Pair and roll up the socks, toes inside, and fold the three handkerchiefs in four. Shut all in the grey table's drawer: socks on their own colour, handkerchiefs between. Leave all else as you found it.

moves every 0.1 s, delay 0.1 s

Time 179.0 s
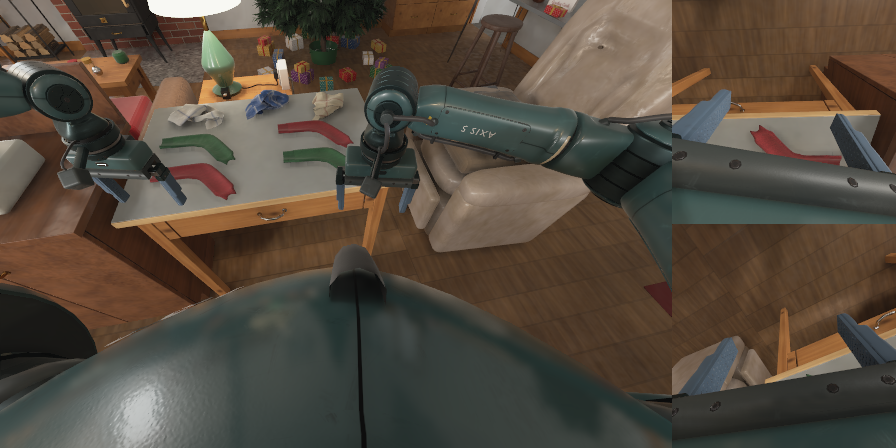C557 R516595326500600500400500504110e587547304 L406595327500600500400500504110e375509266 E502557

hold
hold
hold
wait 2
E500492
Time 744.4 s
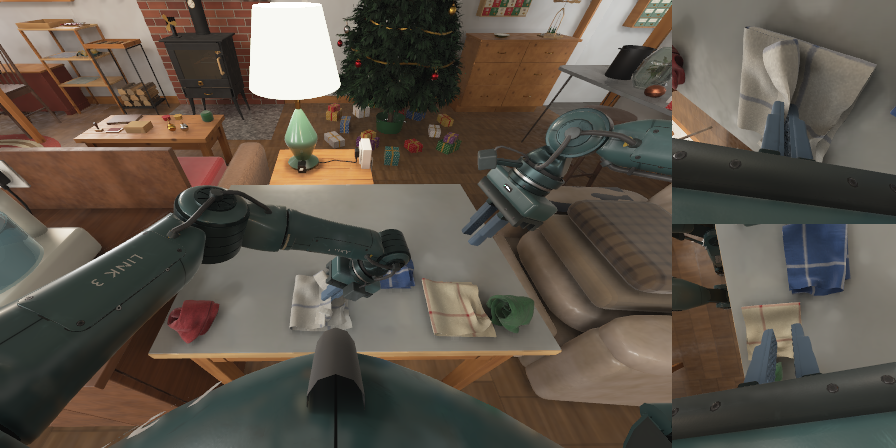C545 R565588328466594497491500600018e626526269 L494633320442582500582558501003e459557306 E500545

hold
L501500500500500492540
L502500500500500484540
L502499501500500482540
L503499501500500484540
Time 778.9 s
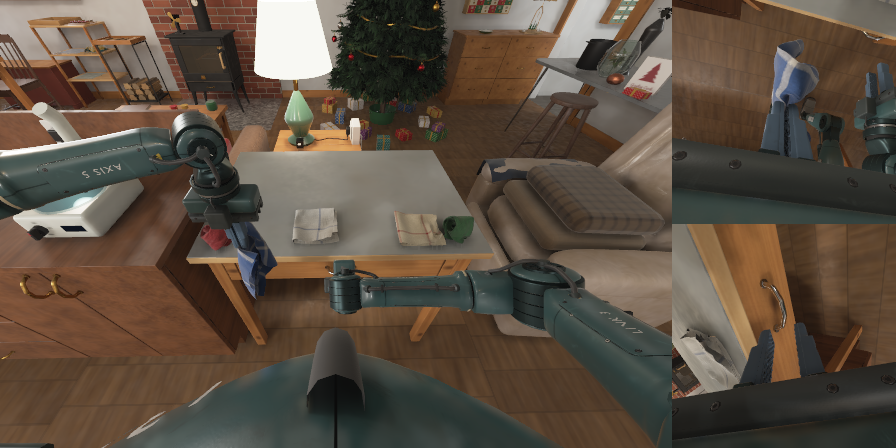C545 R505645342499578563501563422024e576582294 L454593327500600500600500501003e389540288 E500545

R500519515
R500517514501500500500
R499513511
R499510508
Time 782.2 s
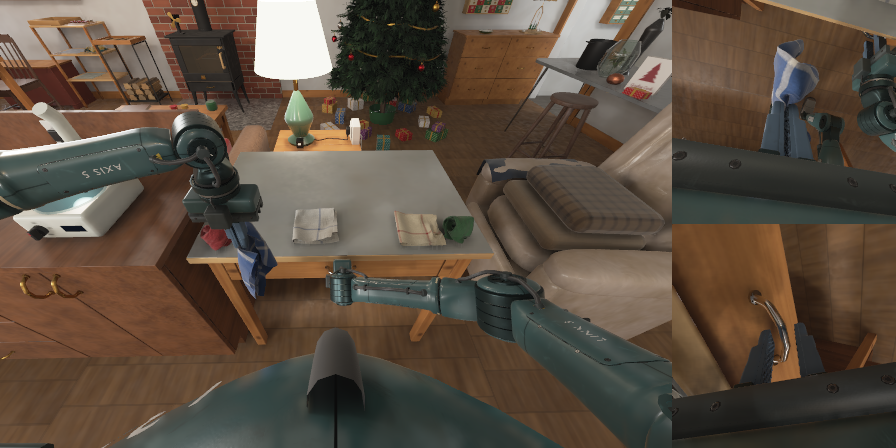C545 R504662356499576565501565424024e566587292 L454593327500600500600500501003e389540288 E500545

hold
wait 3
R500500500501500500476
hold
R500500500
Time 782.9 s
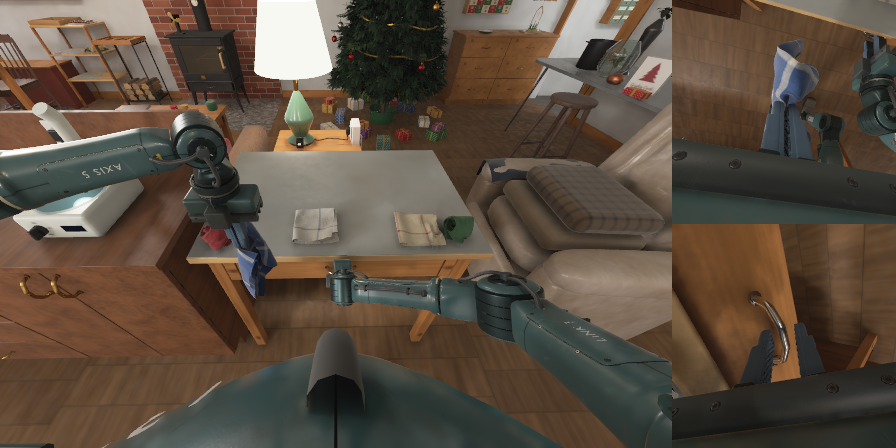C545 R504662356499575566501566425023e566588292 L454593327500600500600500501003e389540288 E500545

hold
hold
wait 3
R500501498
R500501496e501497502
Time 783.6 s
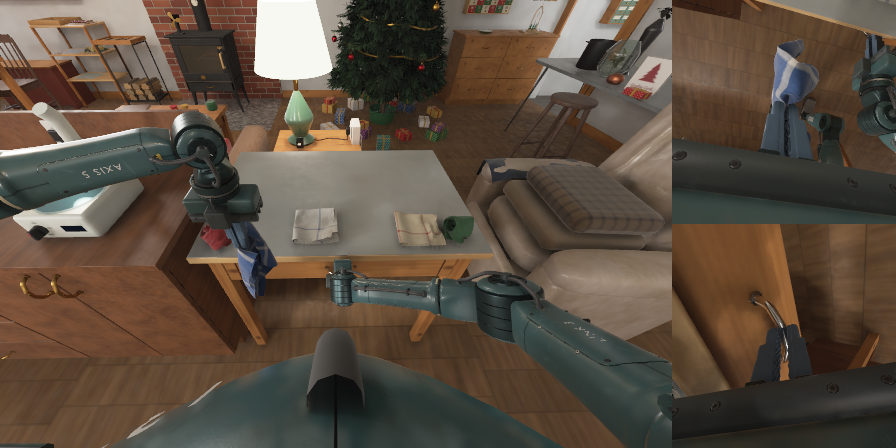C545 R504662356499575566501566425009e566588292 L454593327500600500600500501003e389540288 E500545

R500501494e502498501
R500501491
R500501488
R500500485
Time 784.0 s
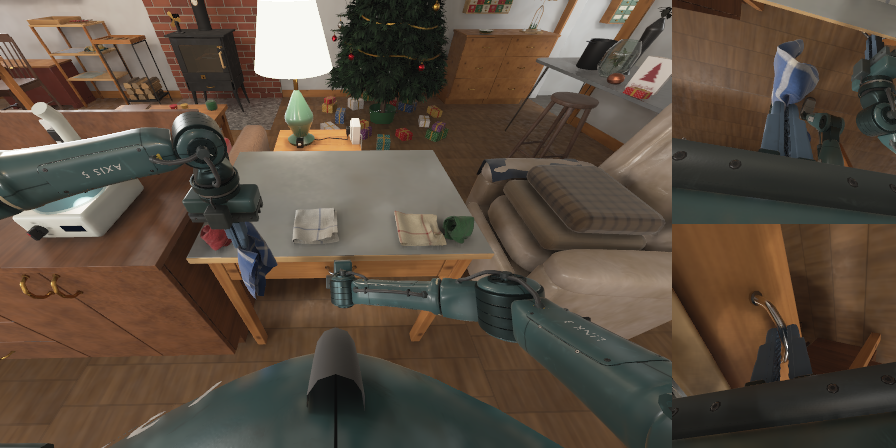C545 R504662355499574567500567426009e566587292 L454594327500600500600500501003e389540288 E500545

R500500483
R500500482
R500500482
R500500482
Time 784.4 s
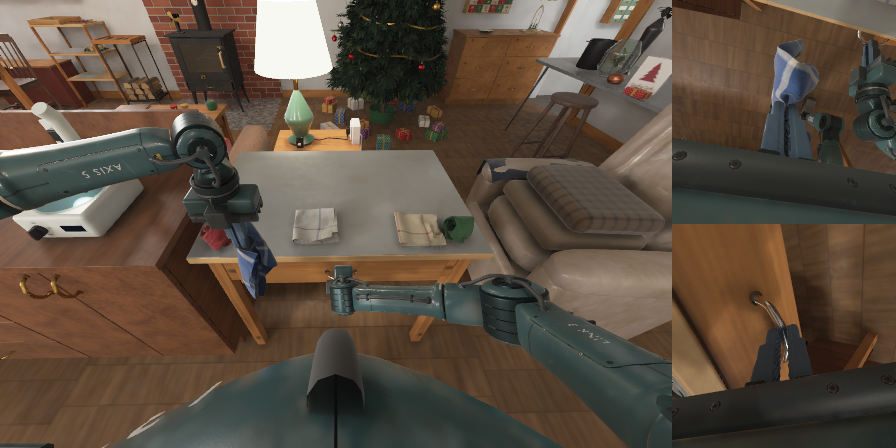C545 R504662351499574567500567426009e568588291 L454594327500600500600500501003e389540288 E500545

R500500484
R500500486
R500500489
hold
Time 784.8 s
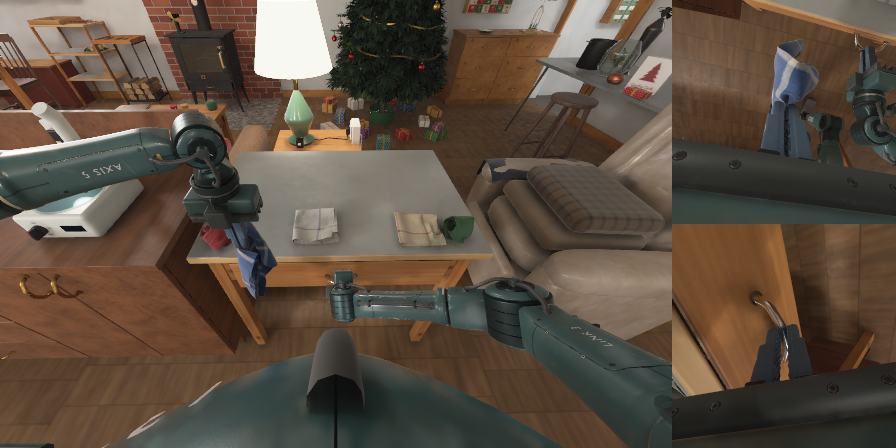C545 R505662348499574567500567426009e569589290 L454594327500600500600500501003e389540288 E500545

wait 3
R500500488
R500500484
R500500481
R500500480
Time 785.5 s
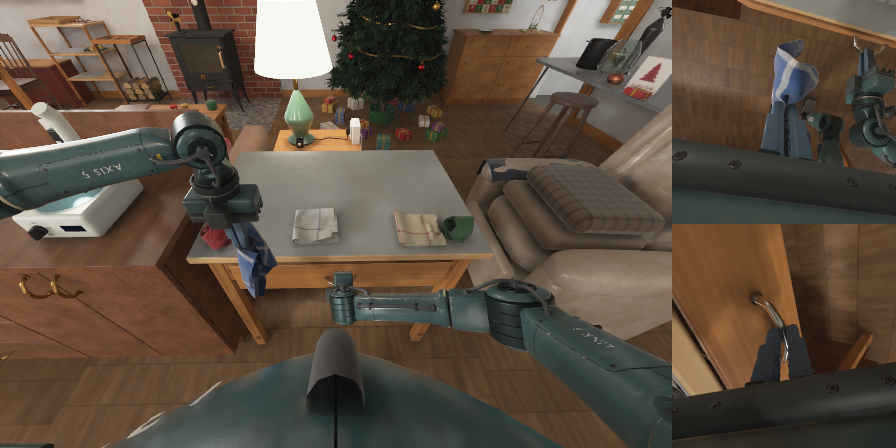C545 R505662346499574567500567426009e570589289 L454594327500600500600500501003e389540288 E500545

R500500478
R500500478
R500500478
R500500479e504500498
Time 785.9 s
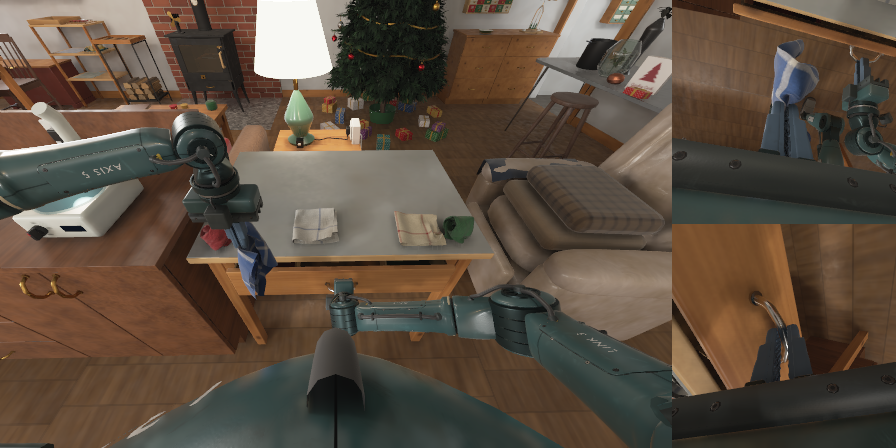C545 R505662340499574567500567426009e572591288 L454594327500600500600500501003e389540288 E500545

R499500481
R499500485
R499500488
R499500490498499500500
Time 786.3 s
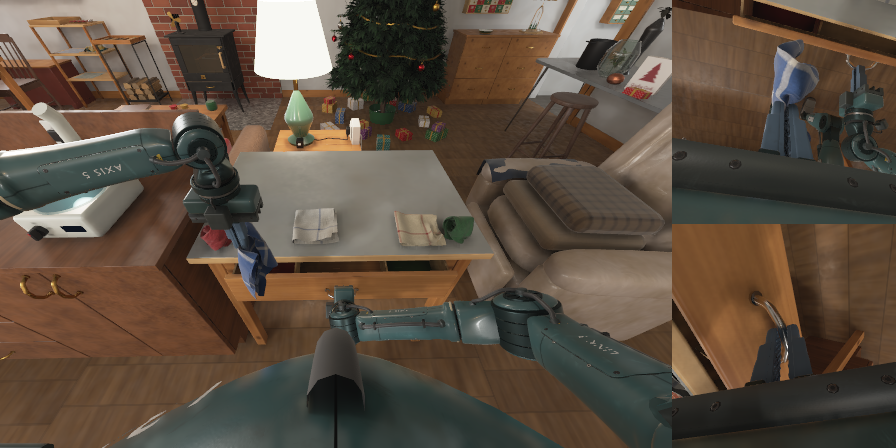C545 R505662336499574567500567426009e573591287 L454594327500600500600500501003e389540288 E500545

hold
R499500492
hold
R499500488
R499500482497499500500
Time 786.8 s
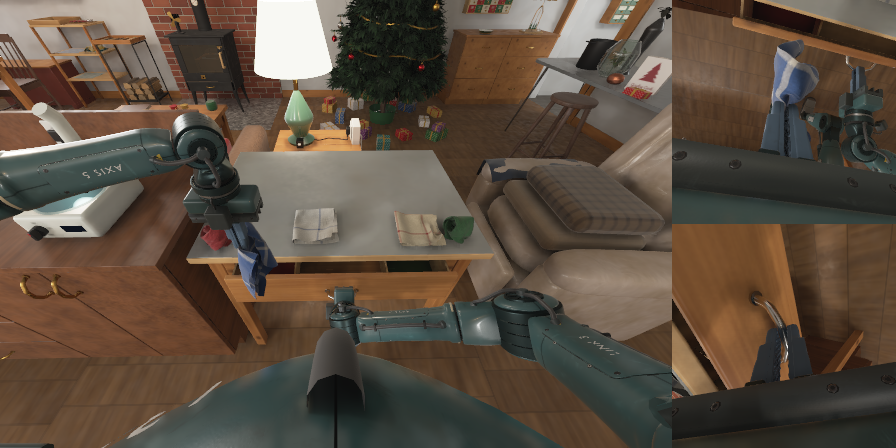C545 R505662335499574567500567426009e573591287 L454594327500600500600500501003e389540288 E500545

R499500478
R499500476496499499500
R499500473496499499500
R499500472496499500500
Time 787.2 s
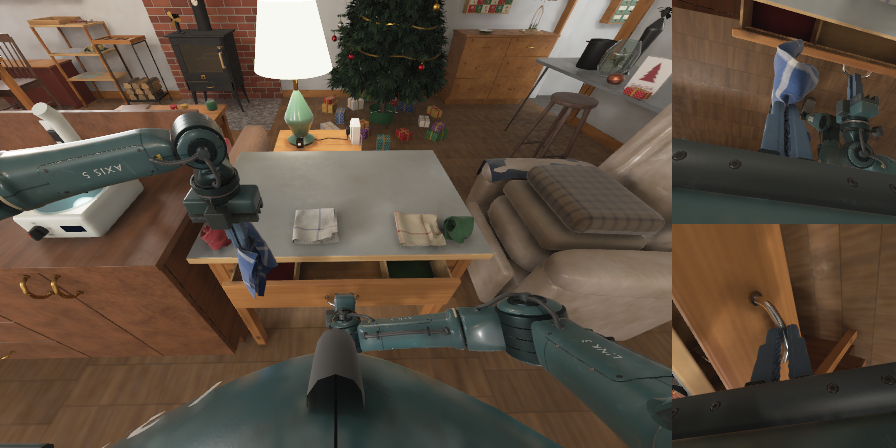C545 R505662329499576565501565424009e574592285 L454594327500600500600500501003e389540288 E500545

R499500471496499500500
R499500471496499500500
R499500471496499500500e502503497
R499500473496499500500
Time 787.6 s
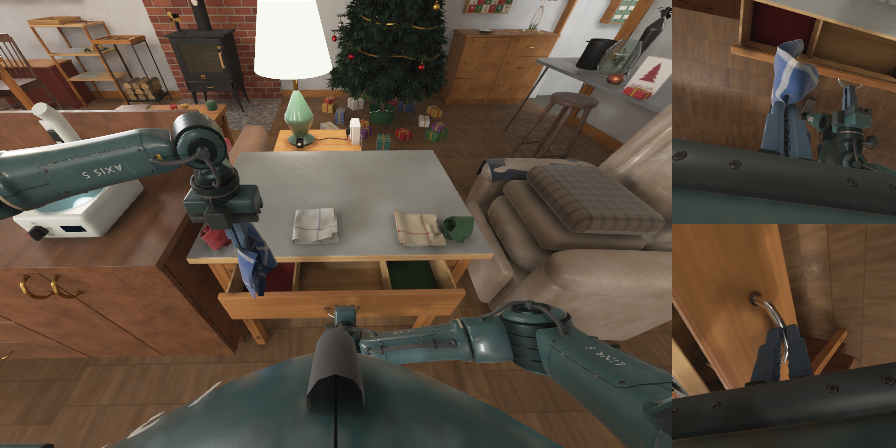C545 R505662321499578563501563422009e576594283 L454594327500600500600500501003e389540288 E500545

R499500475496499499500
R499500476496499499500
R499500478496499500500
R499500482
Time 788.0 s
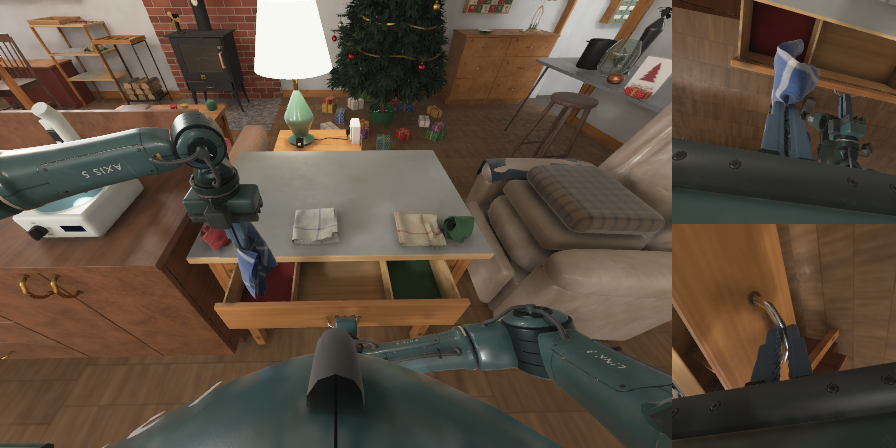C545 R505662314499579561501561421009e577595282 L454593327500600500600500501003e389540288 E500545

R499500486
hold
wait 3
R499500490
R499500486496499500500
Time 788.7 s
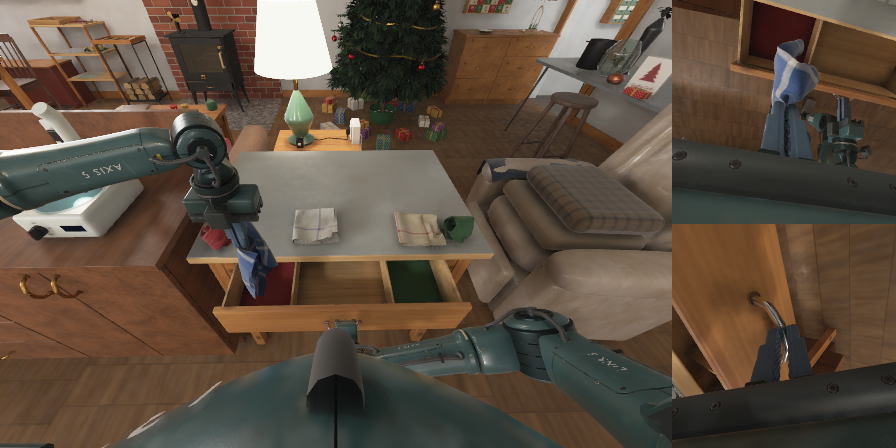C545 R505662312499579561501561421009e577595281 L454594327500600500600500501003e389540288 E500545

R499500482495499500500
R499500477495499500500
R500501475494499500500
R500501474494499500500
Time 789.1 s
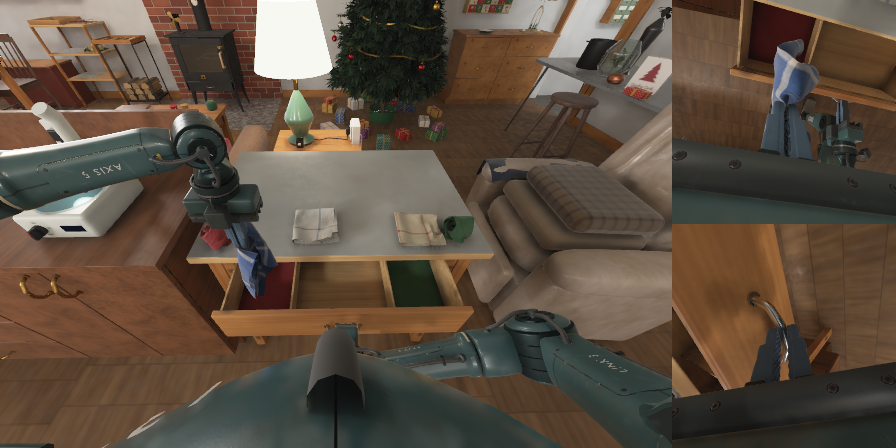C545 R505662308499581558501558419009e578596280 L454594327500600500600500501003e389540288 E500545

R500501474494499499500
R500501476494499499500
R500501480
R500501485496499500500
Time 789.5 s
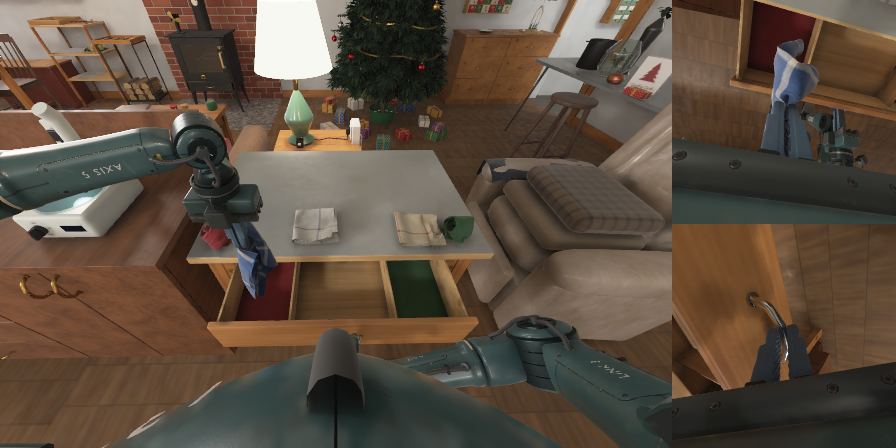C545 R506662301499584554501554416009e578597278 L454594327500600500600500501003e389540288 E500545

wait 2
R500501491
hold
R500501487e500499501
R500501483496499500500
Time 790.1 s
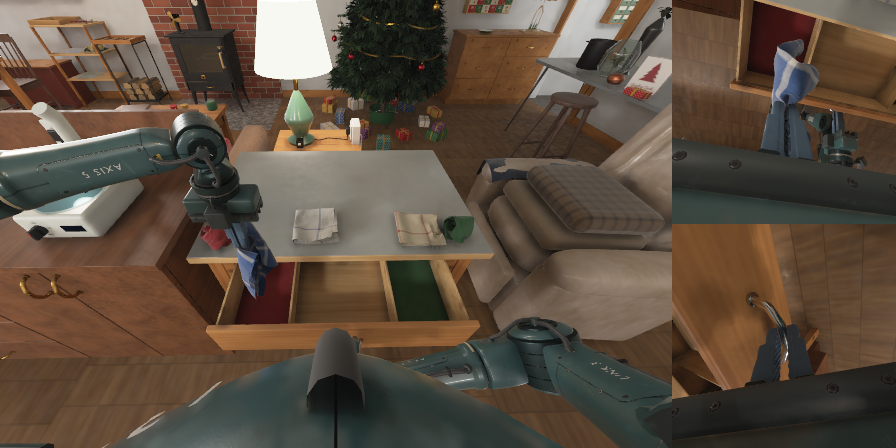C545 R506662300499584554501554416009e578597278 L454594327500600500600500501003e389540288 E500545

R501501480494499499500
R501501478494499499500
R501501477494500500500
R501501477494500500500
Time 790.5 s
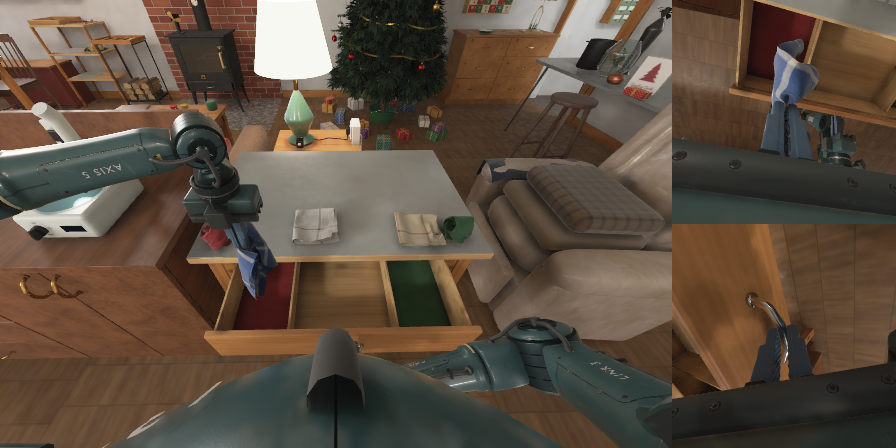C545 R506662296499586551501551414009e578597278 L454594327500600500600500501003e389540288 E500545

R501501480
R501501483496499499500
hold
R501501489
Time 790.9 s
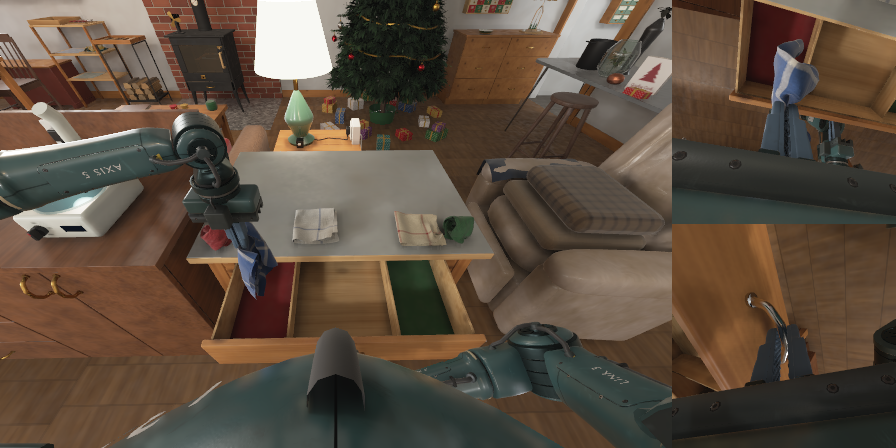C545 R506662291499588548501548412009e579598276 L454594327500600500600500501003e389540288 E500545

hold
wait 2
R501501493497500500519
R500501495498500500500
R500499500500500500500
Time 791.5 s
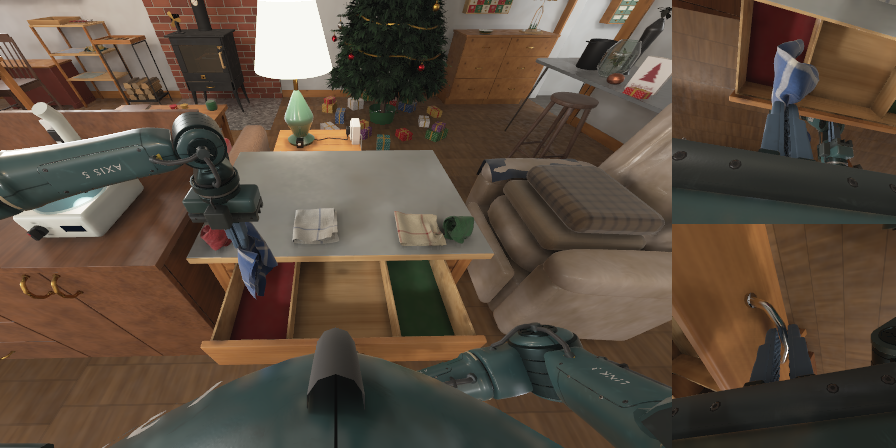C545 R506663290499588547501547412016e579598276 L454594327500600500600500501003e389540288 E500545

R500499504501500500500
R500499504501500500500
hold
hold
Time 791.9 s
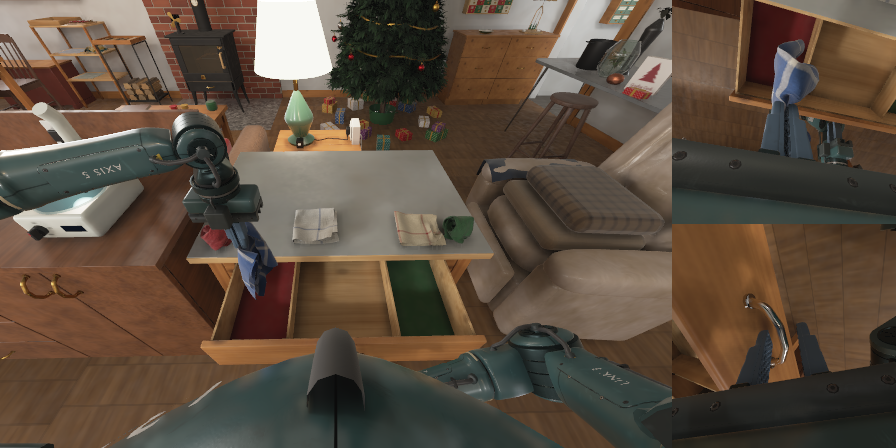C545 R506662291499588548501548412028e579598276 L454594327500600500600500501003e389540288 E500545

hold
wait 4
R500496497
R500491495
R500488494
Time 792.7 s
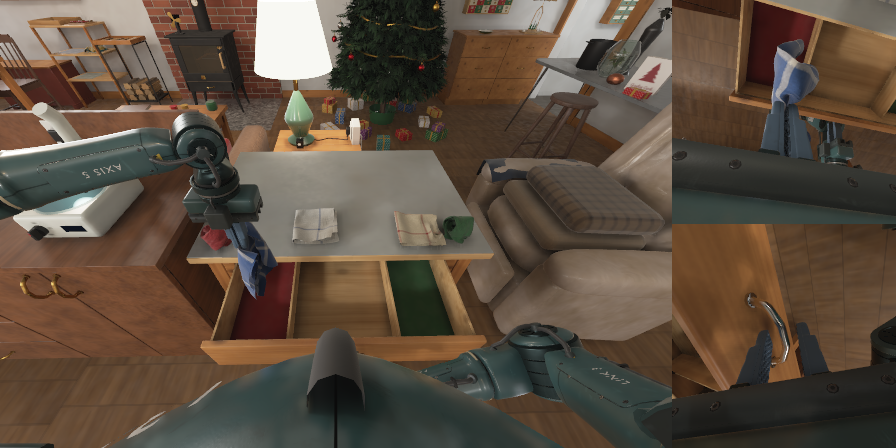C545 R506662290499588548501548412028e579598276 L454593327500600500600500501003e389540288 E500545

R500486496
R500483499499500500500
R500482501498500500500
R500483502497500500500
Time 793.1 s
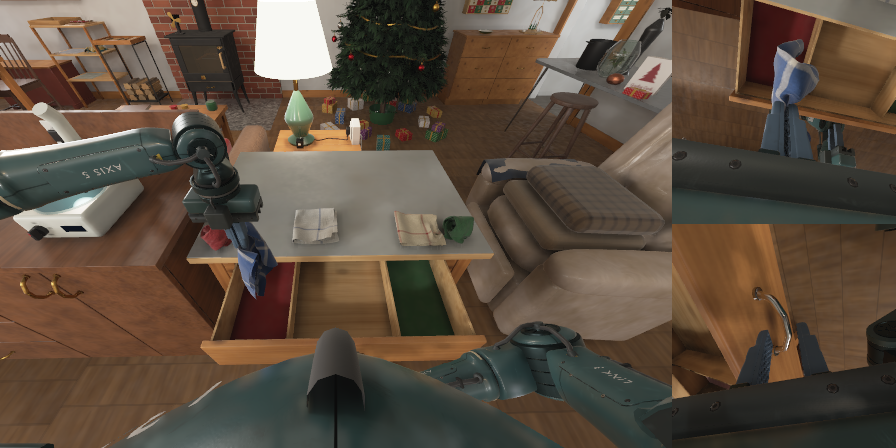C545 R506655289499588547501547412028e579598277 L454593327500600500600500501003e389540288 E500545

R500485503497500499500e500494508
R501492501498500499500e500495506
R500497500
R500500500
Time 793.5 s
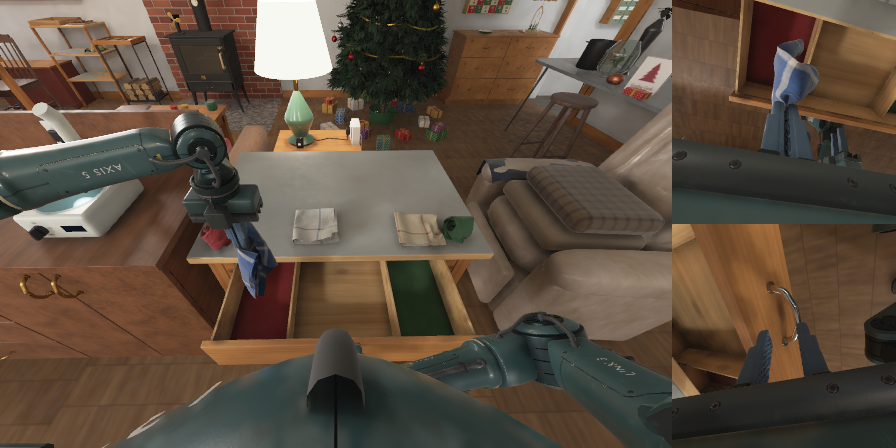C545 R506649289499590544501544410028e580596280 L454594327500600500600500501003e389540288 E500545

hold
hold
hold
R506491503499499500540
R513482507498499500540 L501500500
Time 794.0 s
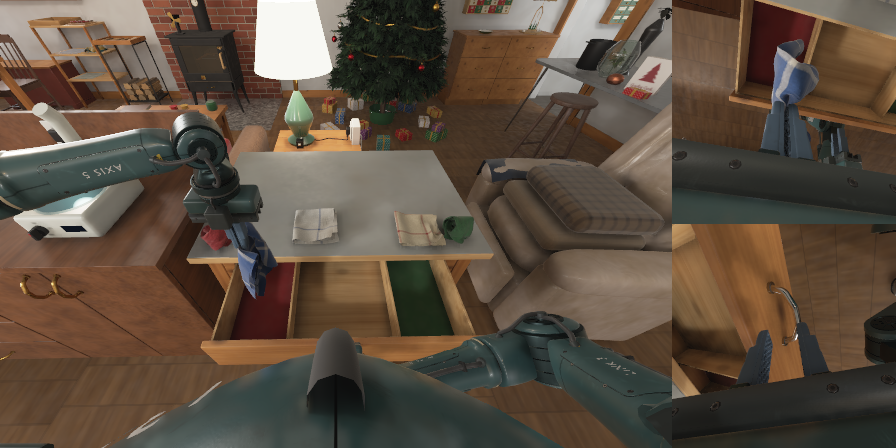C545 R506649290499590544501544410028e580596280 L454594327500600500600500501003e389540288 E500545

R518476510497499500540 L502500500
R521473511496499500540 L502500500
R523473513496498500540 L502500500
R524475514497498499540 L503500500
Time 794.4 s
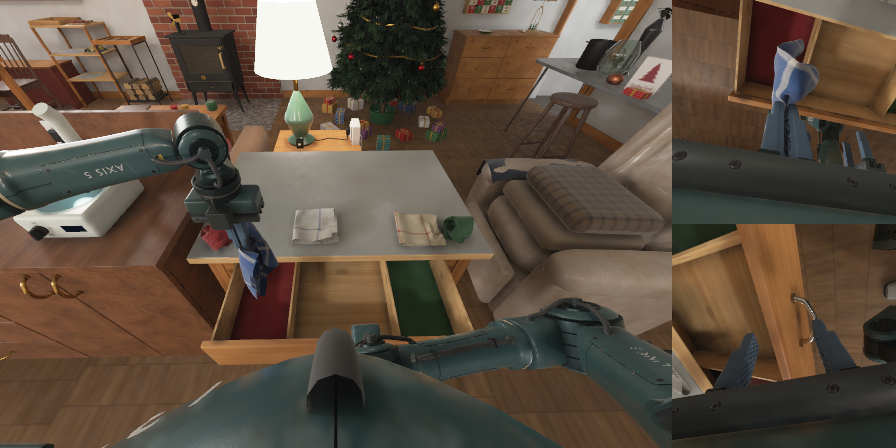C545 R514638294498592539503539408064e588590282 L454594327500600500600500501003e390540289 E500545

R526477515497498499500 L507501500
R527479516497498500500 L510503500
R529480518496499500500 L516506500
R531481519496499500500 L522508499
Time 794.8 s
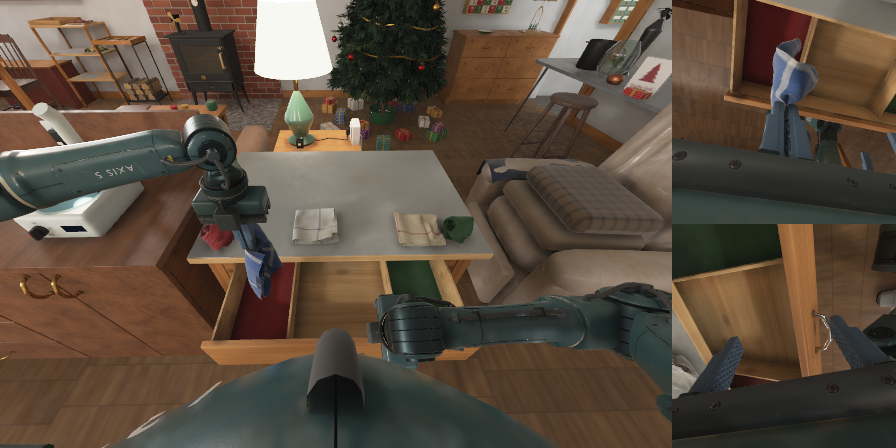C545 R526628301497594535506535407099e601579282 L458595327500600500600500501003e391540290 E500545

R533481521496498499500 L527510499
R535482522497498499500 L530511499
R536482524497498500500 L532513499e524503516
R536483524496498500500 L533514499
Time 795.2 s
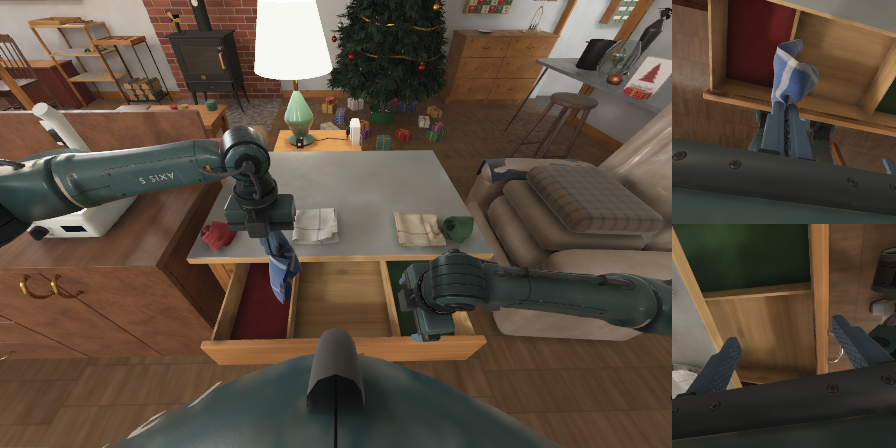C545 R540620310497595530509530405099e614567278 L470599327500600500600500501003e399543296 E500545

R535485525496498499500 L533513499501500500500
R535486526497499499500e515478488 L533513499
R534488526497499500500 L534515499
R533491527497498500500 L535516499
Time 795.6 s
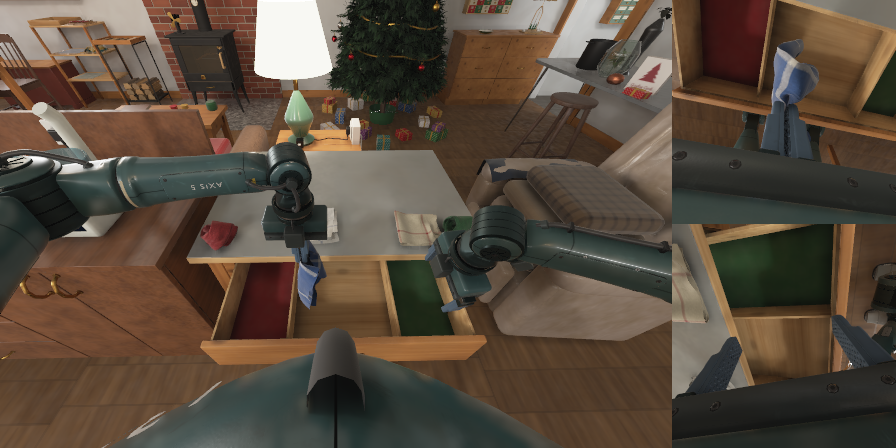C545 R556613321497597525512525404099e622557272 L484605326500600500600500501003e411545303 E500545

R531494527497497499500 L537517499
R529496528497498499500 L539518498
R528499530497498500500 L539519499
R527501532498497500500 L536520499
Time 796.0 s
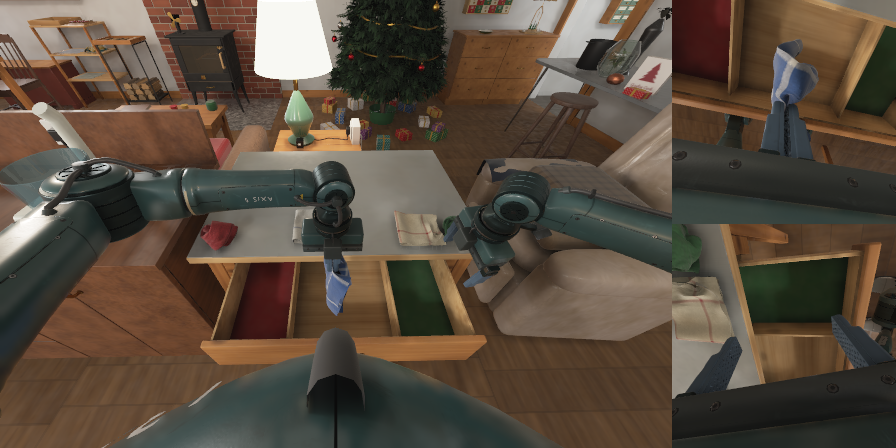C545 R569610333497598520515520403099e624553270 L501613326500600500600500501003e426549307 E500545

R527502536498497499500 L531520499
R527503539498497499500 L526519499
R526503540498497499500 L521519500
R525503540499497499500 L516520500
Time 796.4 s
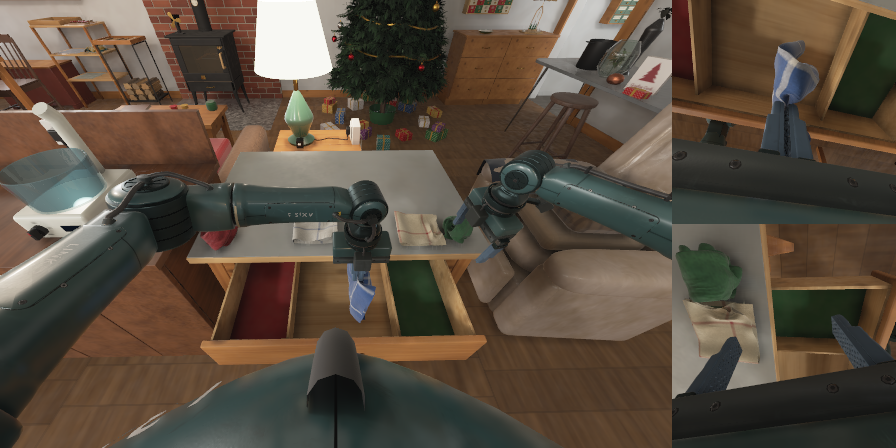C545 R582611352496599516520516403099e620553277 L515622326500600500600500501003e443556308 E500545

R522503538499497499500 L513520500
R519503534499497499500 L511519500
R516502527499497499500 L509516501
R512502520 L506512500
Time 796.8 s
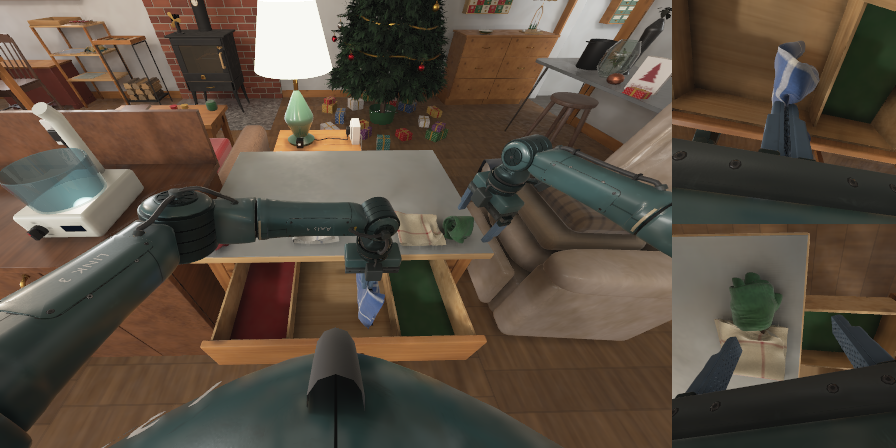C545 R590612365496599514524514404099e614554284 L519630326500600500600500501003e448559307 E500545

R506501511e492497510 L503506500
R502500504 L501502500
hold
R501500500500500500500
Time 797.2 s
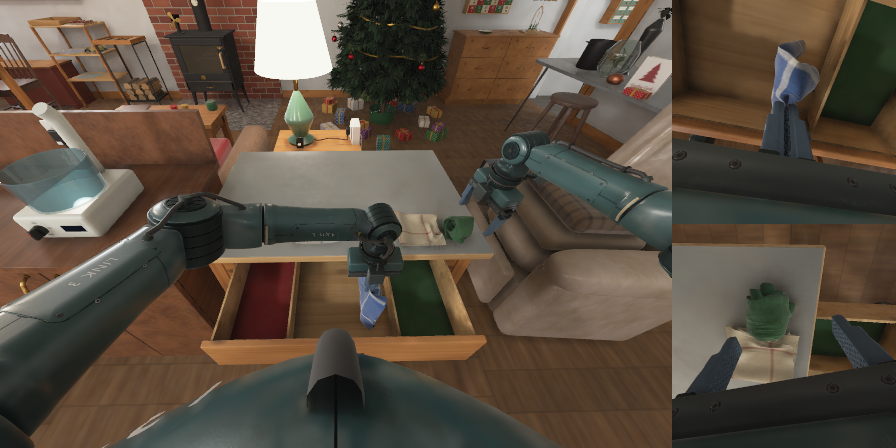C545 R592613369497599513525514404099e610553288 L521632326500600500600500501003e450561306 E500545

hold
hold
hold
hold
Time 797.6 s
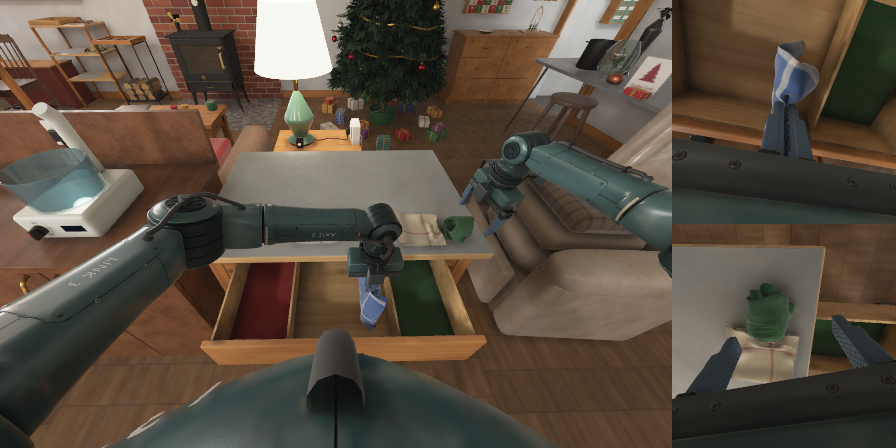C545 R593613369496599513525514404099e610553288 L521632326500600500600500501003e450561306 E500545

L500499501
R500500501
hold
hold
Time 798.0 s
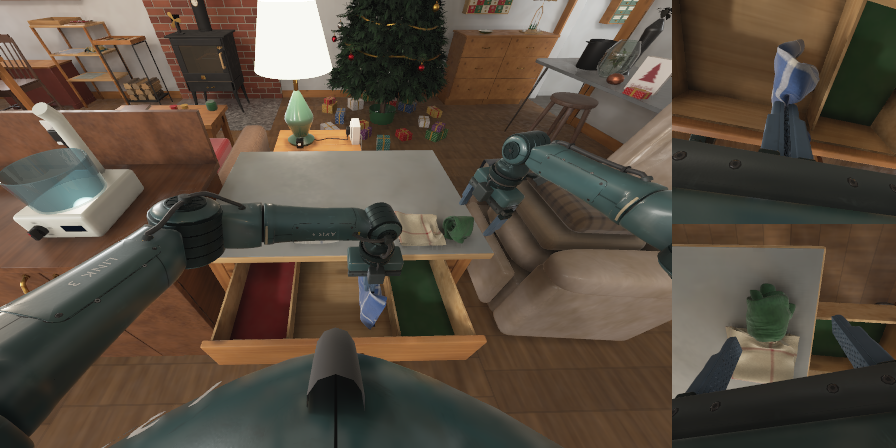C545 R593613369496599513525514404099e609553289 L521632326500600500600500501003e450561306 E500545

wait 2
L498505500
L495510500
L493513500
L491513500
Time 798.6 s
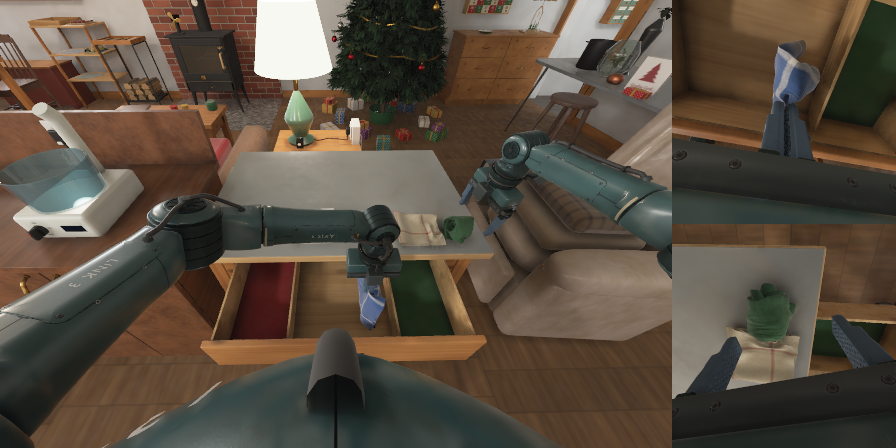C545 R593613370496599513525514404099e609553289 L519635326500600500600500501003e449563306 E500545

L488513500
L485512500500500499500
L483512499500500498500
L482512500500500497500
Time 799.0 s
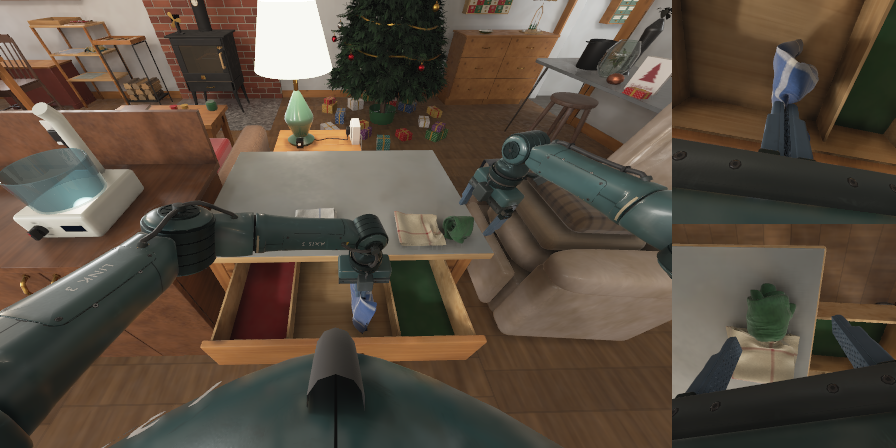C545 R593613369496599513525514404099e609553289 L515640326501600500600499501003e445564305 E500545

L483511500500500497500
L484511500500500498500
L486512499500500498500
L487513499500500498500
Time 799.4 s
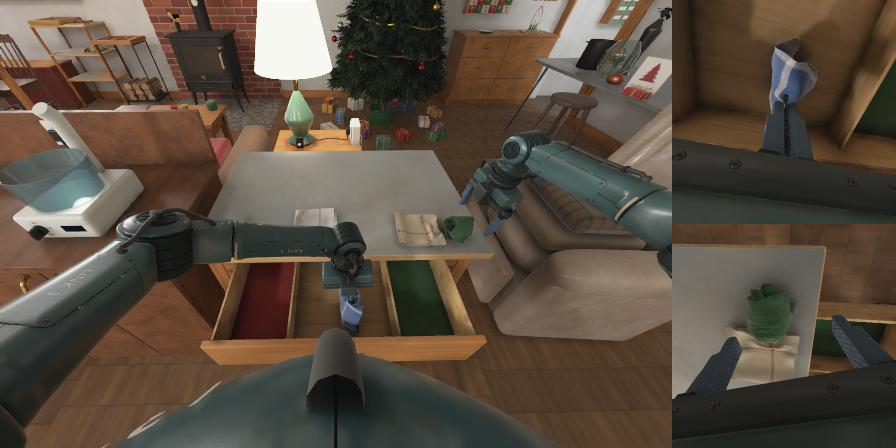C545 R593613369496599513525514404099e609553289 L507645326505600500600495501003e435567304 E500545

L487513500500500498500
L487513500500500497500
L488514500
L489514500500500498500
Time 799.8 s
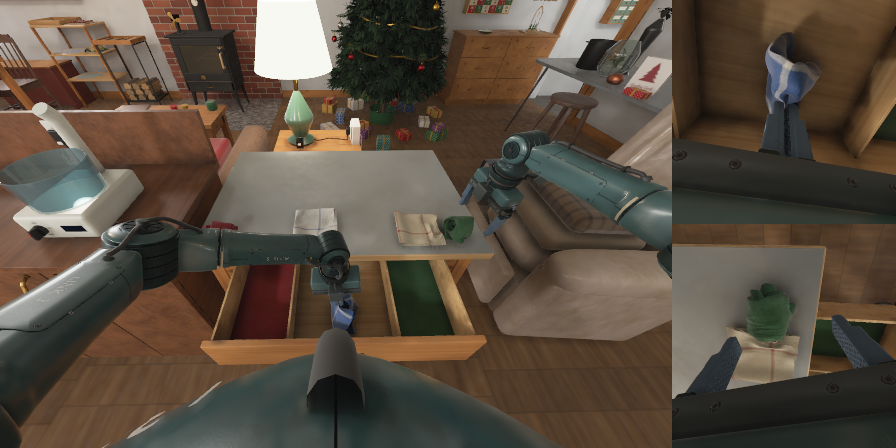C545 R593613369496599513525514404099e609553289 L502650326508600500600492501003e431569302 E500545

L490515500500500497500
L489515500
L491514500500500498500
L492514500500500498500
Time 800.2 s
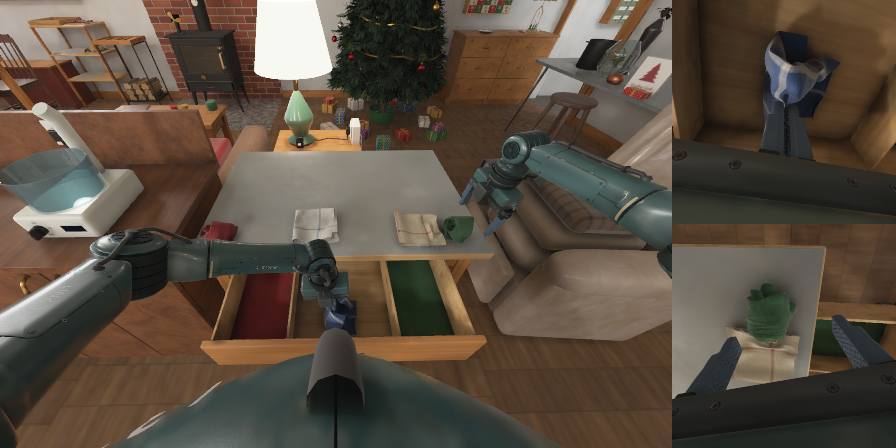C545 R593613369496599513525514404099e609553289 L497657326512599500599488501003e426573299 E500545

L493514500500500498500
L494514500500500498500
L495514499500500498500
L495513500500500498500
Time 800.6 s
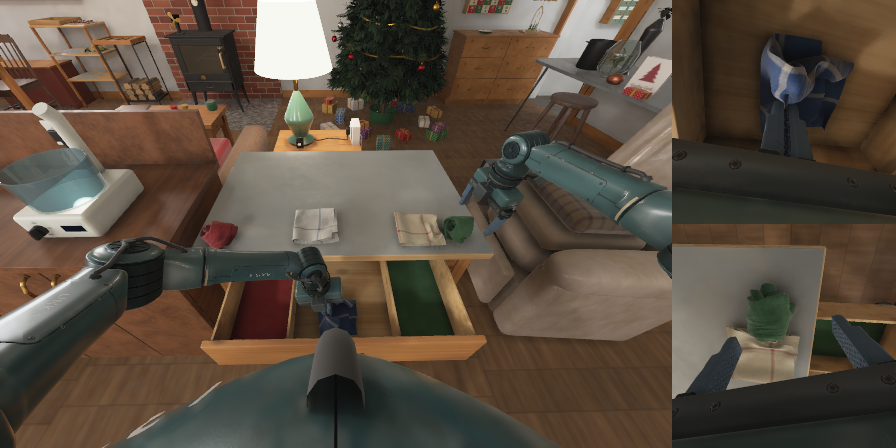C545 R593613369496599513525514404099e609553289 L494663326515599500599485501003e425575298 E500545

L496510500
L497508500500500499500
L499504500
hold
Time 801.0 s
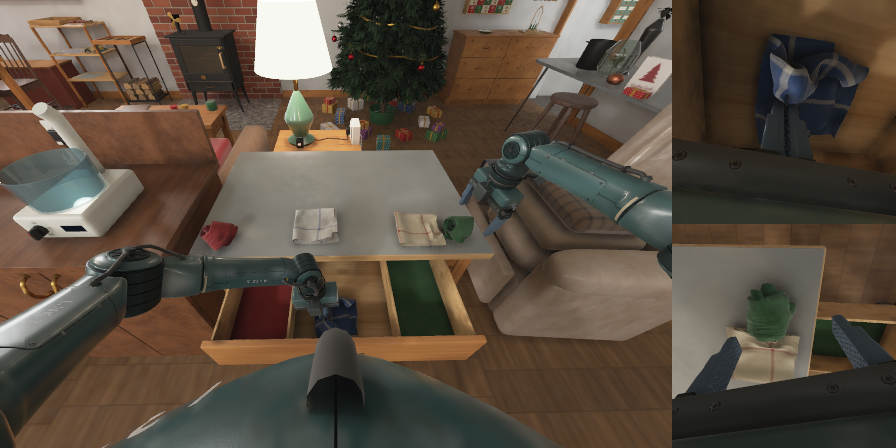C545 R593613369496599513525514404099e609553289 L492668325517599500599483501003e424578296 E500545

L500500500
hold
L500499500
L502491500500500502500
L504482500500500503500
L507475500500500504500
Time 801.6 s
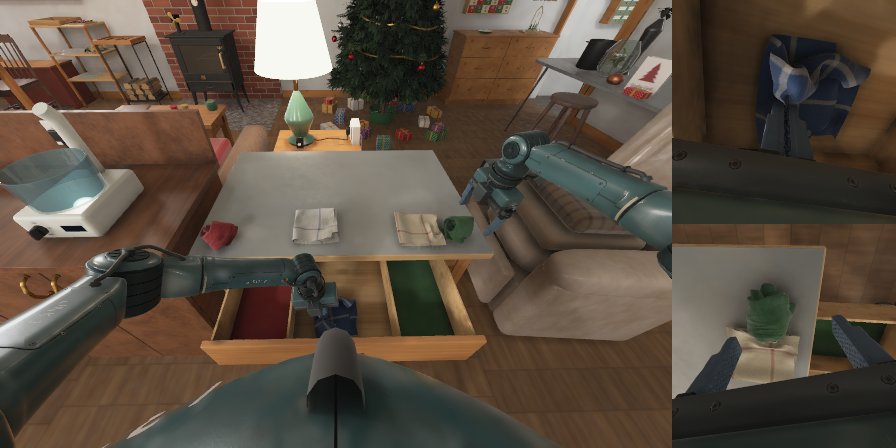C545 R593613369496599513525514404099e609553289 L492666325516599500599484501003e424577296 E500545

L507473500500500505500e507484511
L509473501500500505500
L510475500500500504500
L513475500500500503500
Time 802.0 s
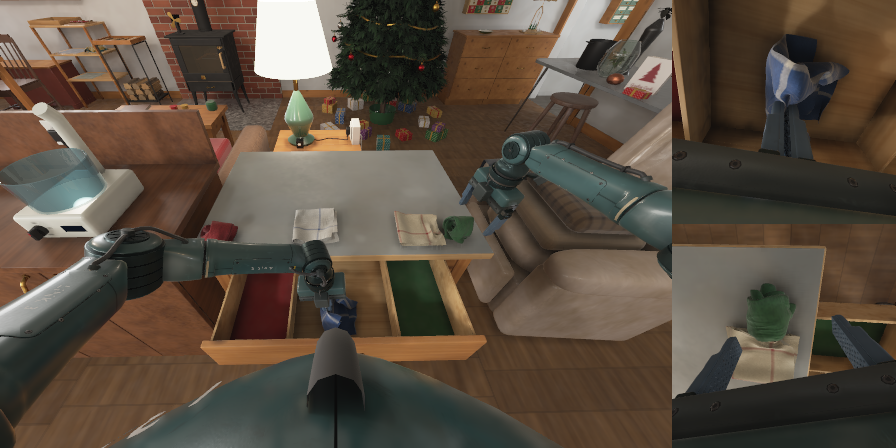C545 R593613370496599513525514404099e609553289 L495655326509600500600491501003e426571301 E500545

L514476500500500503500
L515478501500500503500
L516480500499500503500
L517483500
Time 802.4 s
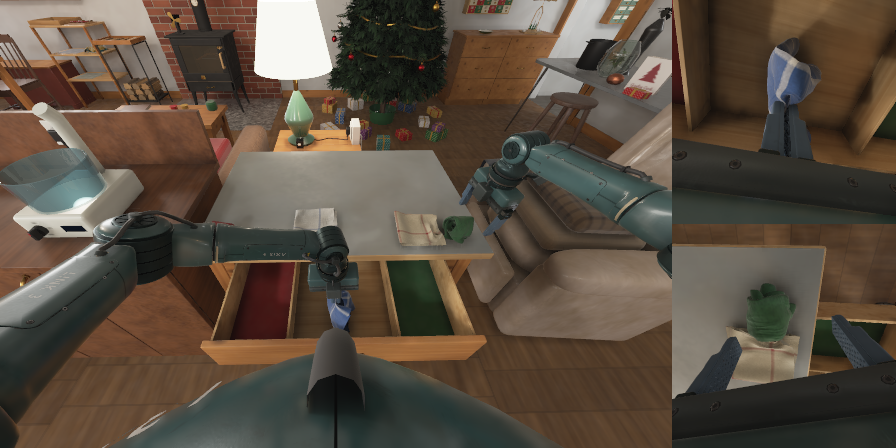C545 R593613369497599513525514404099e609554289 L502644326504600500600496501003e433565304 E500545

L517485501500500502500
L519487501
L520488500500500502500
L520491500
